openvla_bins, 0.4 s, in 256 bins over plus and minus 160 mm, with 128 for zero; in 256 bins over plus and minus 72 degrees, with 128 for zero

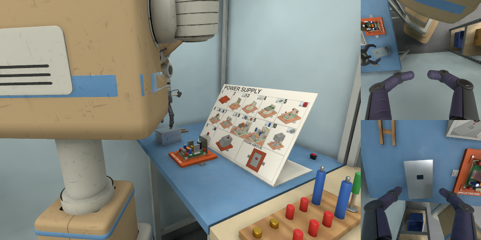R -66 10 891, 3 97 26, 49 21 -84, 80, tips 0 -49 146, 0 48 147. L -362 -254 663, 2 96 27, -91 13 -39, 25, tips 0 21 130, 0 -20 130. Base. Camera 350, -3 -96 -27

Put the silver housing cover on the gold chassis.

128 139 132 128 123 126 162 128 128 128 128 128 128 128 128 128 128 128 128 49 128 128 128 128 128 128 128 128 128
